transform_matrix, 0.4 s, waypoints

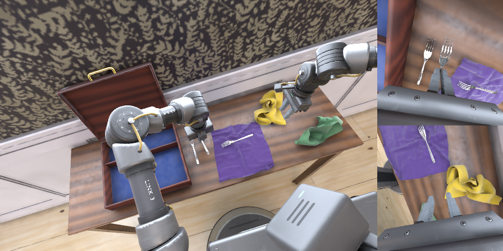R 495 -249 137, 0 21 -98, 100 -9 -2, 30. L 530 104 56, 0 -1 -100, 12 -99 1, 6. Base. Camera 128 145 883, 51 -1 -86, -26 -95 -15
right matrix: 0.093 0.996 0.004 0.495 0.973 -0.092 0.210 -0.249 0.209 -0.016 -0.978 0.137; gripper: 0.030
left matrix: 0.993 0.122 0.000 0.530 0.122 -0.993 -0.007 0.104 -0.001 0.007 -1.000 0.056; gripper: 0.006
base: 0.000 0.000 0.000

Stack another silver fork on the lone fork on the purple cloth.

left matrix: 0.843 0.537 0.004 0.518 0.537 -0.843 -0.007 0.057 0.000 0.008 -1.000 0.075; gripper: 0.007
